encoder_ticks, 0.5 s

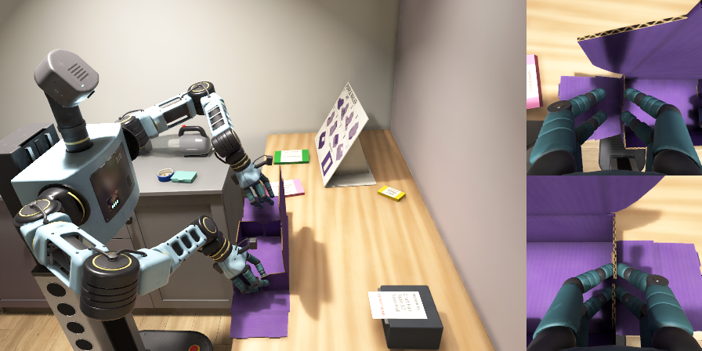R joints 93 42 -115 121 -139 66 3, 495 -116 880, 58 3 -81, 6 -100 0, 0, tips 18 -5 129, 19 7 130, -19 6 130, -19 -7 130. L joints 104 46 -104 118 -109 73 -11, 498 132 975, 44 -2 -90, 4 -100 4, 23, tips 19 21 130, 19 -18 129, -19 -18 130, -19 18 129. Torso joints 683. Base. Camera 643 -847 1643, -13 85 -51, 99 9 -9
3104,2521,744,3424,467,2801,2079,0,18,-5,129,19,7,130,-19,6,130,-19,-7,130,3227,2566,862,3394,809,2882,1927,23,19,21,130,19,-18,129,-19,-18,130,-19,18,129,683,0,0,2048

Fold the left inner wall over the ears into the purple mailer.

3099,2516,741,3411,473,2793,2073,0,18,12,120,19,-21,112,-19,-21,112,-19,20,112,3222,2848,859,3333,1056,2850,1532,47,19,32,131,19,-32,131,-19,-32,131,-19,32,131,682,0,0,2048
